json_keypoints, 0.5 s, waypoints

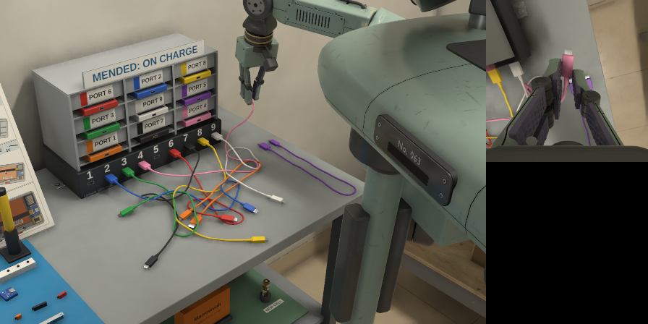R 842 21 128, 19 1 -98, 9 -100 1, 12. Base. Camera -392 490 737, 80 -29 -52, -33 -94 2
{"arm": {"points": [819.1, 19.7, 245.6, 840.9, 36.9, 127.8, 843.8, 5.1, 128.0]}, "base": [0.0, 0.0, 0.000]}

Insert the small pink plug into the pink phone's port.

{"arm": {"points": [731.3, 89.5, 241.6, 747.7, 107.2, 123.6, 755.5, 88.8, 123.7]}}
